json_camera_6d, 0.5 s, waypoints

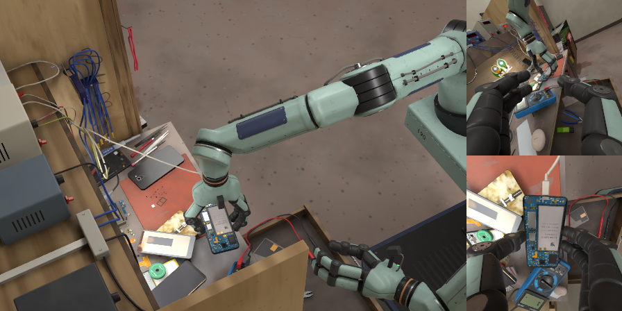R -38 171 1833, 2 67 74, 96 -21 17, 63, tips 0 -44 176, 15 41 178, -15 41 178. L 213 217 1636, -79 -36 50, 60 -25 76, 50, tips 0 37 177, 15 -35 178, -15 -35 178. Camera 1650, -3 -60 -80
{"right": {"position": [-0.038, 0.171, 1.833], "rotation": [-0.268, -0.709, 0.652, 0.963, -0.211, 0.166], "gripper": 0.063, "thumb": [0.000, -0.044, 0.176], "index": [0.015, 0.041, 0.178], "middle": [-0.015, 0.041, 0.178]}, "left": {"position": [0.213, 0.217, 1.636], "rotation": [0.145, -0.899, -0.412, 0.597, -0.253, 0.761], "gripper": 0.050, "thumb": [0.000, 0.037, 0.177], "index": [0.015, -0.035, 0.178], "middle": [-0.015, -0.035, 0.178]}}

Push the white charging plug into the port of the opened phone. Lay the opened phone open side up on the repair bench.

{"right": {"position": [-0.038, 0.198, 1.865], "rotation": [-0.089, -0.742, 0.665, 0.995, -0.099, 0.024], "gripper": 0.048, "thumb": [0.000, -0.008, 0.165], "index": [0.015, 0.013, 0.170], "middle": [-0.015, 0.014, 0.171]}, "left": {"position": [0.213, 0.216, 1.636], "rotation": [0.146, -0.899, -0.413, 0.597, -0.253, 0.761], "gripper": 0.050, "thumb": [0.000, 0.037, 0.176], "index": [0.015, -0.036, 0.178], "middle": [-0.015, -0.036, 0.178]}}
